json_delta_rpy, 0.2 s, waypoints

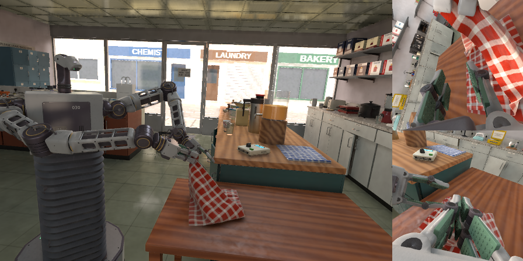R 629 418 969, 20 88 -43, 95 -27 -13, 3. L 596 521 916, 94 7 -33, -18 -71 -68, 44. Camera 1437 -129 1295, -80 56 -21, 56 83 5

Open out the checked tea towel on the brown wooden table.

{"right": {"position": {"x": 0.0, "y": -0.5, "z": 0.3}, "rotation": {"roll": -0.4, "pitch": 0.3, "yaw": 0.4}, "grip": 0.00}, "left": {"position": {"x": 10.6, "y": 24.3, "z": -6.3}, "rotation": {"roll": -8.8, "pitch": 8.3, "yaw": 12.2}}}
